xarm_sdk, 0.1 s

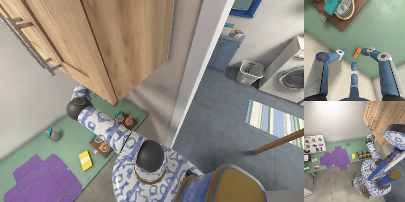R 589 -207 912, -1 0 -100, 97 26 -1, 39, tips 0 -27 146, 24 14 147, -24 14 147. Base. Head -54 50. Camera -14 88 1593, 38 -52 -77, -81 -59 0
arm.set_servo_cartesian([589.0, -206.7, 912.5, -179.3, -0.2, 104.9])
arm.set_gripper_position(233)
arm.move_thumb(0.0, -27.2, 146.1)
arm.move_index(24.0, 13.8, 146.8)
arm.move_middle(-23.9, 13.6, 146.5)
base.move(0.0, 0.0, 0.0)
head.move(-54.0, 50.0)

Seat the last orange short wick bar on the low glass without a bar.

arm.set_servo_cartesian([632.7, -231.6, 876.0, -180.0, 0.0, 107.9])
arm.set_gripper_position(234)
arm.move_thumb(0.0, -27.3, 146.1)
arm.move_index(24.2, 13.5, 146.8)
arm.move_middle(-24.1, 13.6, 146.5)
base.move(0.1, 0.0, 0.0)
